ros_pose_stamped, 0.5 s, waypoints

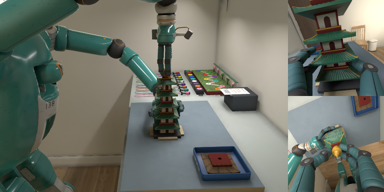R 546 -14 256, 1 0 -100, -28 -96 0, 14, tips 0 -16 145, 12 16 146, -12 15 146. L 544 -11 86, -1 -100 -4, -98 2 -22, 56, tips 0 29 146, 12 -58 147, -12 -29 148. Base. Camera 459 -795 464, 1 93 -36, 100 -2 -3
right_pose: {position: {x: 0.5457, y: -0.0141, z: 0.2561}, orientation: {x: 0.990, y: -0.142, z: 0.003, w: 0.001}}
right_gripper: {position: 0.0136}
right_thumb: {thumb_x: 0.0000, thumb_y: -0.0155, thumb_z: 0.1445}
right_index: {index_x: 0.0115, index_y: 0.0157, index_z: 0.1459}
right_middle: {middle_x: -0.0115, middle_y: 0.0145, middle_z: 0.1460}
left_pose: {position: {x: 0.5437, y: -0.0106, z: 0.0856}, orientation: {x: 0.449, y: -0.564, z: 0.539, w: 0.436}}
left_gripper: {position: 0.0557}
left_thumb: {thumb_x: 0.0000, thumb_y: 0.0295, thumb_z: 0.1455}
left_index: {index_x: 0.0115, index_y: -0.0579, index_z: 0.1470}
left_middle: {middle_x: -0.0115, middle_y: -0.0288, middle_z: 0.1478}
base: {forward: 0.0000, left: 0.0000, turn_left: 0.000}

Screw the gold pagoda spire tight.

right_pose: {position: {x: 0.5453, y: -0.0141, z: 0.2568}, orientation: {x: 0.990, y: -0.143, z: 0.005, w: -0.002}}
right_gripper: {position: 0.0192}
right_thumb: {thumb_x: 0.0000, thumb_y: -0.0195, thumb_z: 0.1447}
right_index: {index_x: 0.0115, index_y: 0.0193, index_z: 0.1458}
right_middle: {middle_x: -0.0115, middle_y: 0.0181, middle_z: 0.1460}
left_pose: {position: {x: 0.5436, y: -0.0105, z: 0.0852}, orientation: {x: 0.449, y: -0.563, z: 0.539, w: 0.436}}
left_gripper: {position: 0.0404}
left_thumb: {thumb_x: 0.0000, thumb_y: 0.0157, thumb_z: 0.1422}
left_index: {index_x: 0.0115, index_y: -0.0586, index_z: 0.1467}
left_middle: {middle_x: -0.0115, middle_y: -0.0070, middle_z: 0.1419}
base: {forward: -0.0001, left: -0.0001, turn_left: 0.000}
